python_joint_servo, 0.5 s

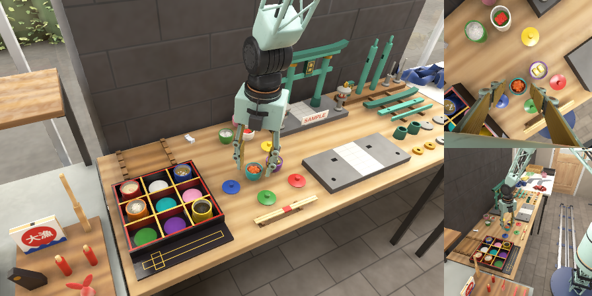R joints 93 49 107 0 24 41, -15 -752 856, 0 0 -100, -71 70 0, 72. Torso joints 188. Base. Camera 349 -229 1468, -33 -68 -66, -90 43 1
arm.servo_j([1.629, 0.860, 1.863, -0.003, 0.420, 0.721])
arm.gripper.move(0.072)
torso.move(0.188)
base.move(0.000, 0.000, 0.000)

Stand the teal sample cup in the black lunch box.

arm.servo_j([1.629, 0.862, 1.865, -0.003, 0.414, 0.721])
arm.gripper.move(0.046)
